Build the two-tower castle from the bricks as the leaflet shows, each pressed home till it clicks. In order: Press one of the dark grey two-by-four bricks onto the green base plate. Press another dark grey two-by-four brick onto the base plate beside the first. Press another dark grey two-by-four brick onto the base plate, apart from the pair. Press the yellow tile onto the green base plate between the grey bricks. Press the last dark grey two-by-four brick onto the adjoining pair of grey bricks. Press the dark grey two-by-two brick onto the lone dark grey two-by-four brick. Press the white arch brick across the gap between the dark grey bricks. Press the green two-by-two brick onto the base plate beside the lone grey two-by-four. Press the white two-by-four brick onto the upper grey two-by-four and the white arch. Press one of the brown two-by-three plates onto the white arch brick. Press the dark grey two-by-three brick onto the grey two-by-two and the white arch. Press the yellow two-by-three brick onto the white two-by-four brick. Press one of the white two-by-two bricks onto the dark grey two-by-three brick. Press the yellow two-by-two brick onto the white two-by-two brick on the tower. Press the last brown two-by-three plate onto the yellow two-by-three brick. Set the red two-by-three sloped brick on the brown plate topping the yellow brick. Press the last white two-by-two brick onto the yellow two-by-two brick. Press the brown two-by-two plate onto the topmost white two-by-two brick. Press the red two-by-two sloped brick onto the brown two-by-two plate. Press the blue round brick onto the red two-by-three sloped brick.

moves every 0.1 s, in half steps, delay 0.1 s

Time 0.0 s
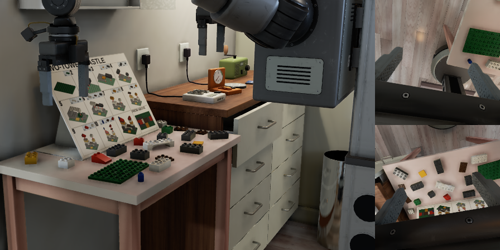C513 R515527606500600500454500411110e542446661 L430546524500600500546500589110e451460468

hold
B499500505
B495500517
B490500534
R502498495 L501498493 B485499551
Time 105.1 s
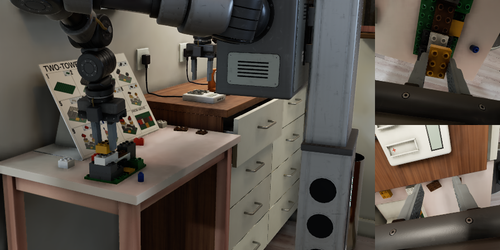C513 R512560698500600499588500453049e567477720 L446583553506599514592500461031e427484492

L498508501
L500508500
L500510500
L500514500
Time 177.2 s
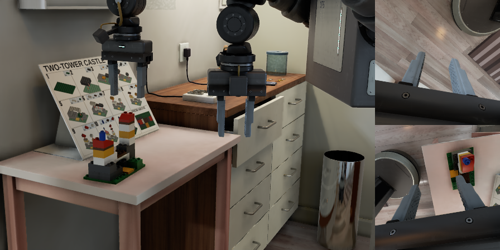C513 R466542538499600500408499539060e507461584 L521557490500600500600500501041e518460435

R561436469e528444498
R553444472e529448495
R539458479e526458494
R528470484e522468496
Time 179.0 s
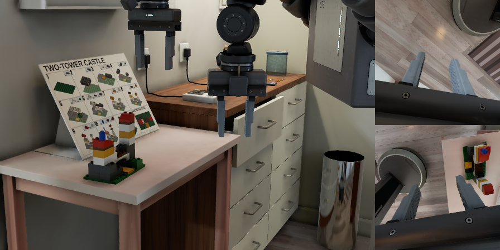C513 R479529531500600500408500540060e515448583 L521557490500600500600500501041e518460436

hold
hold
hold
hold
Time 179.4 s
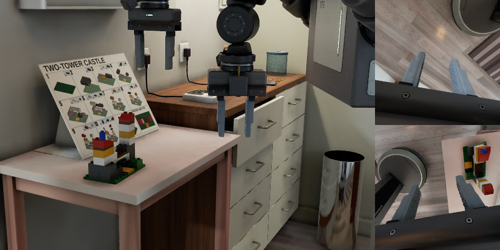C513 R479529531500600500408500540060e515448583 L521557490500600500600500501041e518460436

done
